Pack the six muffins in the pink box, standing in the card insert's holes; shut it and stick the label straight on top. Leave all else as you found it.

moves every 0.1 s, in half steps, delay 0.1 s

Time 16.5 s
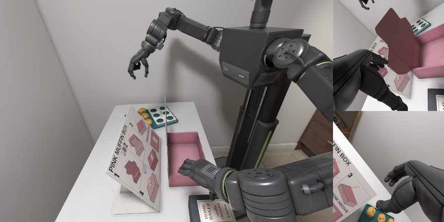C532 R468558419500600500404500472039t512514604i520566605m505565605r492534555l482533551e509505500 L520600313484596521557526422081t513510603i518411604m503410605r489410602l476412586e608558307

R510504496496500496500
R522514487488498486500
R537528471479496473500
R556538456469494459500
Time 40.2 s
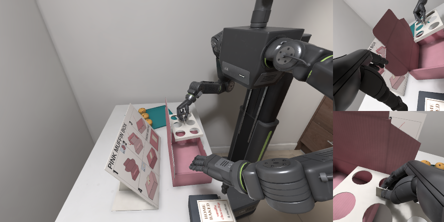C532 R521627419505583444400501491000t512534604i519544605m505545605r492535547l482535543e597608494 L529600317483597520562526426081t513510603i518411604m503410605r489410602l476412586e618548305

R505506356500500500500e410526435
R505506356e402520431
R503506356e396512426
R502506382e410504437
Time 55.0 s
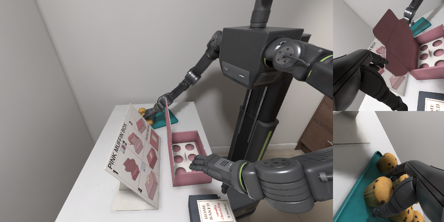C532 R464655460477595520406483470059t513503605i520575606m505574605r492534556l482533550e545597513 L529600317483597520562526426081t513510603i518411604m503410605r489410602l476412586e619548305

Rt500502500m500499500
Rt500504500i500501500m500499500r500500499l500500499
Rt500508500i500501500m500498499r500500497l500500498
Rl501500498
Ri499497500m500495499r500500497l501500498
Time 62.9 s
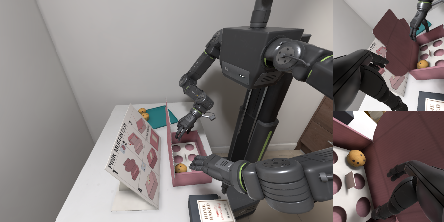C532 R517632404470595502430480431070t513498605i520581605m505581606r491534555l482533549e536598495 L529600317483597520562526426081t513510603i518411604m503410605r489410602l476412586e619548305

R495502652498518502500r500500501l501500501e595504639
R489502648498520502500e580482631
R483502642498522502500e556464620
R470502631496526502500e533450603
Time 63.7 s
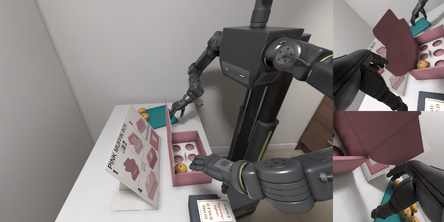C532 R507633446471596505414476456070t513498605i520581605m505581606r492534556l482533550e551589529 L529600317483597520562526426081t513510603i518411604m503410605r489410602l476412586e619548305

R411504581488548502500e495480518
R407504579488548502500e492486510
R407504577488548504500e492490506
R407504577488548504500
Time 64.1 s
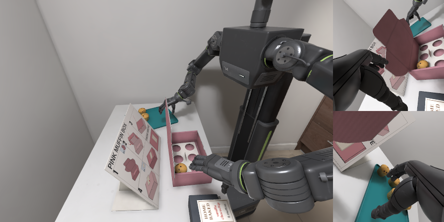C532 R492634459472596506405473482070t513498605i520581605m505581606r492534556l482533550e550585532 L529600317483597520562526426081t513510603i518411604m503410605r489410602l476412586e619548305

R407504577488548502500
R405504577488548502500
R405504575488548502500
R400504569490542502500
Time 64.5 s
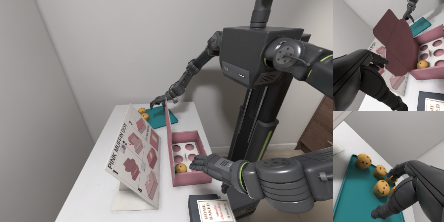C532 R476635471473596507404472510070t513498605i520581605m505581606r492534556l482533550e548585531 L529600317483597520562526426081t513510603i518411604m503410605r489410602l476412586e619548305

R394506558492534502500
R395520542496522502500e459510463
R405532527
R435530514
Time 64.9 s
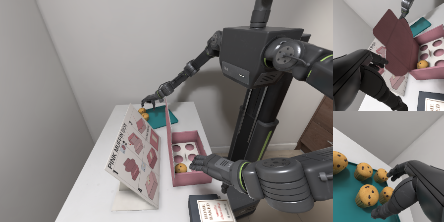C532 R459638479474596507407473525070t513498605i520581605m505581606r492534556l482533550e543587526 L529600317483597520562526426081t513510603i518411604m503410605r489410602l476412586e619548305

hold
hold
hold
R502500500
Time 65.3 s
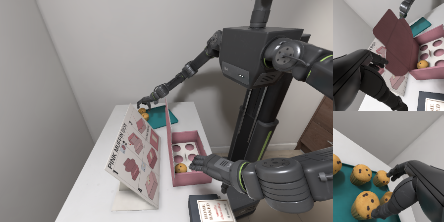C532 R455640480473596508407472525070t513498605i520581605m505581606r492534556l482533550e541588524 L529599317483597520562526426081t513510603i518411604m503410605r489410602l476412586e619548305

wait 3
R500500500
hold
hold
R502498500
R502498500
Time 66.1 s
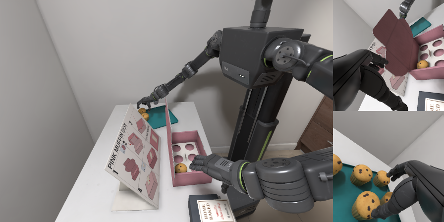C532 R455640479473596508407472525070t513498605i520581605m505581606r492534556l482533550e541588523 L529600317483597520562526426081t513510603i518411604m503410605r489410602l476412586e619548305

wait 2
R502522502
R504542502
R504556502498500500500
R504556502
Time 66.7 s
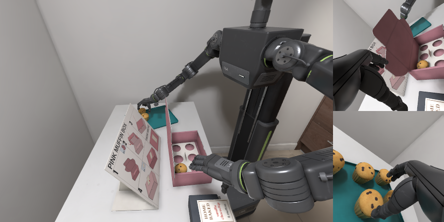C532 R455646479473596508407472525070t513498605i520581605m505581606r492534556l482533550e542590521 L529600317483597520562526426081t513510603i518411604m503410605r489410602l476412586e619548305

R502554502
R502550502
R502534502
hold
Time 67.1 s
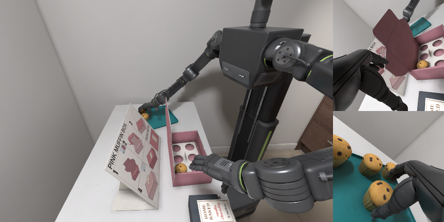C532 R455654479473596507407473526070t513498605i520581605m505581606r492534556l482533550e542593518 L529600317483597520562526426081t513510603i518411604m503410605r489410602l476412586e619548305

hold
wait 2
Rt500504500i500494500m500495500
Rt500510500i500489500m500489500
Rt500511500i500488500m500488500
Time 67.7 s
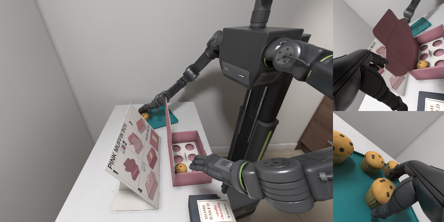C532 R455654479473596507407472526065t513500605i520577605m505578606r492534556l482533550e543593518 L529600317483597520562526426081t513510603i518411604m503410605r489410602l476412586e619548305

Rt499510500i500489500m500489500
Rt500499500i500499500m501500500
Rt500504500i500499500m500499499r500500499
Rt501508500i500498500m500498499r500500497l500500498
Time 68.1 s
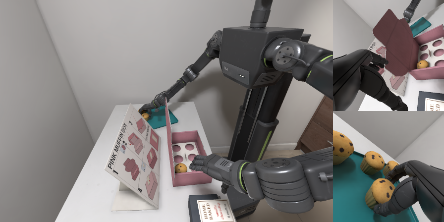C532 R455654479473596507407472526053t513505605i520570605m505570606r492534556l482533550e543593518 L529600317483597520562526426081t513510603i518411604m503410605r489410602l476412586e619548305

hold
R502484500i499496500m500497500l500500498
R500456500t500507500m500496500r500500498l500500498e491482520
R502422500500498500500i499495500r500500498
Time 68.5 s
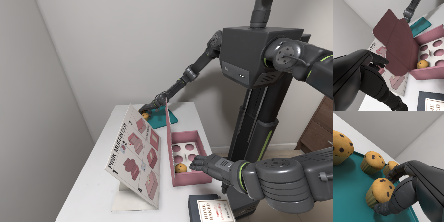C532 R455653479473596507407472526050t513508605i520569605m505570605r492534553l482533547e542592519 L529600317483597520562526426081t513510603i518411604m503410605r489410602l476412586e619548305

R506392498t500507499i500495499m500495499r500500498l501500498
R522390489500492500500t500506499i500495499m500495499r500500498
R545406473500486500500t499501500i501499500m500498500r500500504l500499504
R545444474t499502500i500499500
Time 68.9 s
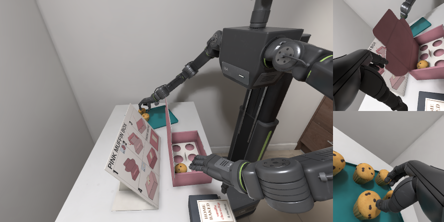C532 R457638478473596506407472524035t513516604i519563605m505564604r492534551l482533546e542586526 L529600317483597520562526426081t513510603i518411604m503410605r489410602l476412586e619548305

R531474483t500498501i500501501l500500503
R512492494500496498500t500499500l500500501
hold
hold
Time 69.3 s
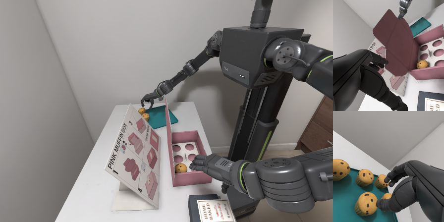C532 R461633475473596505406472519037t513515605i520564606m505564605r492534555l482533550e543585528 L529600317483597520562526426081t513510603i518411604m503410605r489410602l476412586e619548305

hold
R498504506500502500500t500496500i500504500m500504500
R492510508500504500500t500491500i500509500m500509500
R488516512500506500500t500486500i500514500m500514500
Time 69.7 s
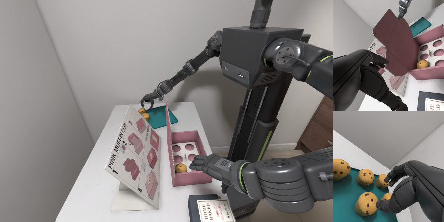C532 R461633476473596506406473519045t513511605i520568606m505568605r492534555l482532550e542585527 L529600317483597520562526426081t513510603i518411604m503410605r489410602l476412586e619548305

R486518512500506502500t500487500i500513499m500513500
R488518512500506502500
R488518512500506502500i500503500
R488518512500506500500
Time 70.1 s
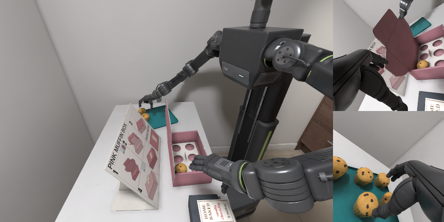C532 R458636477473596506407472523070t512498605i520581605m505580605r492534555l482532550e542587526 L529600317483597520562526426081t513510603i518411604m503410605r489410602l476412586e619548305

R488520512500506500500
R490530510
R494544508
R498556504
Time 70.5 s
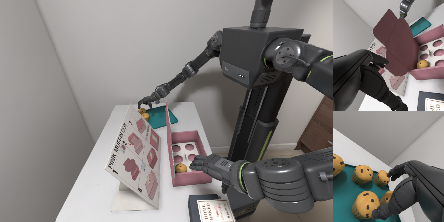C532 R456641479473596507407472525070t512498605i520581606m505581605r492534555l482532550e542589523 L529600317483597520562526426081t513510603i518411604m503410605r489410602l476412586e619548305

R500562502
R502564502
R502560500
R504544502
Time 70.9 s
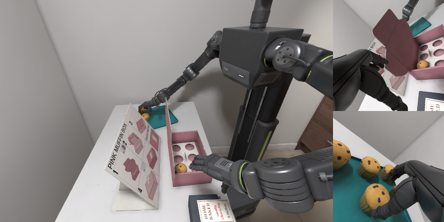C532 R456651479473596507407472525070t512498605i520581606m505581605r492534555l482532550e543592519 L529600317483597520562526426081t513510603i518411604m503410605r489410602l476412586e619548305

hold
hold
hold
hold
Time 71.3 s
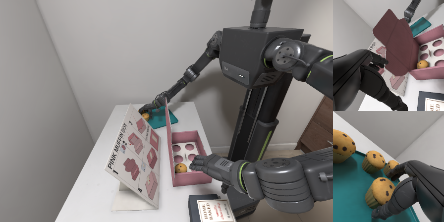C532 R456654479473596507407472525070t512498605i520581606m505581605r492534555l482532550e544593518 L529600317483597520562526426081t513510603i518411604m503410605r489410602l476412586e619548305

R500498500
hold
hold
R500498502
hold
R500498502
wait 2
Rt500505500i500496500m500494500
Rt500511500i500490500m500488500
Rt500512500i500490500m500488500
